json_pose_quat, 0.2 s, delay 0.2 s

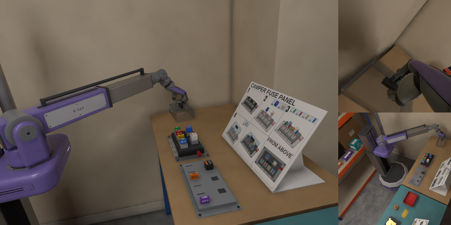R 768 434 80, 0 0 -100, 100 -1 0, 19, tips 15 30 122, 24 63 123, 7 66 123, -8 31 78, -18 32 70. Base. Camera 440 -820 530, 18 92 -36, 97 -23 -9
{"arm": {"position": [0.768, 0.434, 0.080], "rotation": [0.001, -0.709, -0.705, -0.002], "gripper": 0.019, "thumb": [0.015, 0.030, 0.122], "index": [0.024, 0.063, 0.123], "middle": [0.007, 0.066, 0.123], "ring": [-0.008, 0.031, 0.078], "little": [-0.018, 0.032, 0.070]}, "base": [0.000, 0.000, 0.000]}

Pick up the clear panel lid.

{"arm": {"position": [0.768, 0.434, 0.078], "gripper": 0.014, "thumb": [0.015, 0.031, 0.122], "middle": [0.007, 0.058, 0.123], "little": [-0.018, 0.032, 0.071]}}
